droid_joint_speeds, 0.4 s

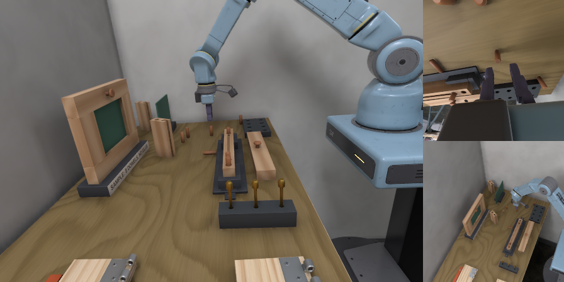R joints 19 44 3 99 -14 43 -26, 574 -156 77, 0 1 -100, 0 -100 -1, 26. Torso joints 530. Base. Camera 487 703 328, 10 -92 -37, -99 -7 -9

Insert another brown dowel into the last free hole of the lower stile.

[-0.01, 0.02, 0.00, 0.00, 0.01, -0.03, 0.01, 0.64, 0.000, 0.000, 0.000, 0.000]
